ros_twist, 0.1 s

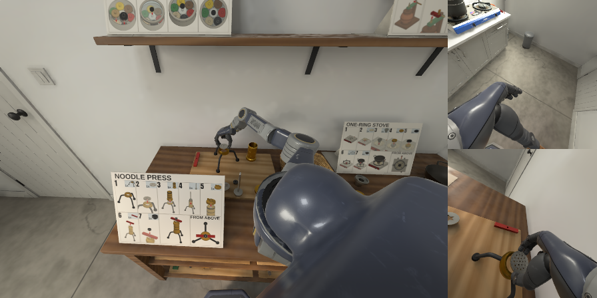R 550 -548 146, 0 1 -100, 96 30 1, 45, tips 15 16 124, 24 75 125, 6 76 125, -10 42 60, -22 40 54. L 366 458 433, 61 -37 -70, -10 -91 40, 96, tips 15 12 123, 21 -106 124, 4 -106 125, -13 -107 122, -28 -104 102. Base. Head -47 40. Camera 91 -62 685, 52 -56 -65, -73 -69 0

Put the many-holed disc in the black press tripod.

right_twist: {linear: {x: 0.001, y: 0.002, z: -0.025}, angular: {x: 0.00, y: 0.00, z: 0.00}}
right_gripper: {position: 0.030}
right_thumb: {thumb_x: 0.000, thumb_y: 0.000, thumb_z: 0.000}
right_index: {index_x: 0.000, index_y: 0.000, index_z: 0.000}
right_middle: {middle_x: 0.000, middle_y: 0.000, middle_z: 0.000}
right_ring: {ring_x: 0.000, ring_y: 0.000, ring_z: 0.000}
right_little: {little_x: 0.000, little_y: 0.000, little_z: 0.000}
left_twist: {linear: {x: 0.000, y: 0.000, z: 0.000}, angular: {x: 0.00, y: 0.00, z: 0.00}}
left_gripper: {position: 0.096}
left_thumb: {thumb_x: 0.000, thumb_y: 0.000, thumb_z: 0.000}
left_index: {index_x: 0.000, index_y: 0.000, index_z: 0.000}
left_middle: {middle_x: 0.000, middle_y: 0.000, middle_z: 0.000}
left_ring: {ring_x: 0.000, ring_y: 0.000, ring_z: 0.000}
left_little: {little_x: 0.000, little_y: 0.000, little_z: 0.000}
cmd_vel: {linear: {x: 0.000, y: 0.000}, angular: {z: 0.00}}
head: {pan: 0.00, tilt: 0.00}
